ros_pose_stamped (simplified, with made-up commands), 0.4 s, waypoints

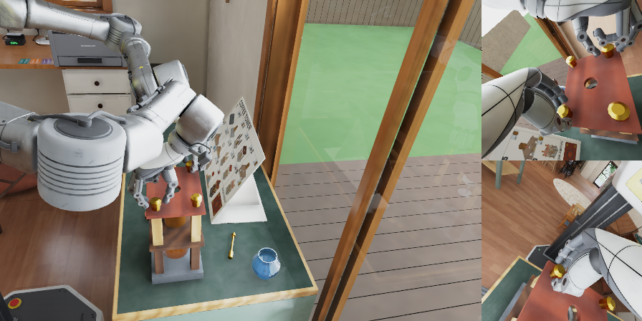R 510 -178 286, 0 1 -100, -100 0 0, 31, tips 15 27 134, 26 74 136, 7 75 135, -11 44 71. L 607 -38 286, 0 0 -100, -50 87 0, 31, tips 15 -27 134, 26 -75 135, 7 -75 136, -11 -44 71. Base. Camera 518 -844 866, 23 79 -57, 97 -21 9
right_pose: {position: {x: 0.5103, y: -0.1779, z: 0.2863}, orientation: {x: -0.707, y: 0.707, z: 0.001, w: 0.004}}
right_gripper: {position: 0.0309}
right_thumb: {thumb_x: 0.0147, thumb_y: 0.0273, thumb_z: 0.1342}
right_index: {index_x: 0.0256, index_y: 0.0741, index_z: 0.1357}
right_middle: {middle_x: 0.0066, middle_y: 0.0745, middle_z: 0.1351}
right_ring: {ring_x: -0.0109, ring_y: 0.0436, ring_z: 0.0709}
left_pose: {position: {x: 0.6065, y: -0.0375, z: 0.2861}, orientation: {x: 0.258, y: -0.966, z: 0.000, w: 0.002}}
left_gripper: {position: 0.0310}
left_thumb: {thumb_x: 0.0147, thumb_y: -0.0273, thumb_z: 0.1342}
left_index: {index_x: 0.0258, index_y: -0.0745, index_z: 0.1354}
left_middle: {middle_x: 0.0071, middle_y: -0.0745, middle_z: 0.1358}
left_ring: {ring_x: -0.0110, ring_y: -0.0438, ring_z: 0.0709}
base: {forward: 0.0000, left: 0.0000, turn_left: 0.000}

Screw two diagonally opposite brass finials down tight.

right_pose: {position: {x: 0.5099, y: -0.1791, z: 0.2864}, orientation: {x: -0.707, y: 0.707, z: -0.001, w: 0.002}}
right_gripper: {position: 0.0250}
right_thumb: {thumb_x: 0.0157, thumb_y: 0.0313, thumb_z: 0.1342}
right_index: {index_x: 0.0256, index_y: 0.0691, index_z: 0.1357}
right_middle: {middle_x: 0.0066, middle_y: 0.0705, middle_z: 0.1351}
right_ring: {ring_x: -0.0109, ring_y: 0.0438, ring_z: 0.0706}
left_pose: {position: {x: 0.6070, y: -0.0369, z: 0.2862}, orientation: {x: 0.258, y: -0.966, z: 0.001, w: 0.000}}
left_gripper: {position: 0.0247}
left_thumb: {thumb_x: 0.0157, thumb_y: -0.0313, thumb_z: 0.1342}
left_index: {index_x: 0.0258, index_y: -0.0705, index_z: 0.1354}
left_middle: {middle_x: 0.0071, middle_y: -0.0695, middle_z: 0.1348}
left_ring: {ring_x: -0.0110, ring_y: -0.0438, ring_z: 0.0710}
